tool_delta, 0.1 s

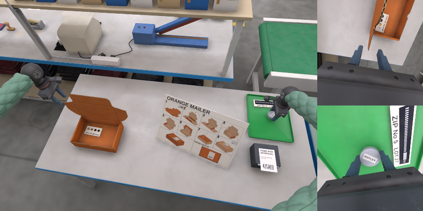R 606 1090 585, 0 100 0, 17 0 99, 52. L -574 883 605, 21 97 -6, -18 -2 -98, 41. Base. Camera 1125, -5 85 53, 100 6 0

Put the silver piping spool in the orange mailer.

R500499453500500500494 L500501499 B500500500
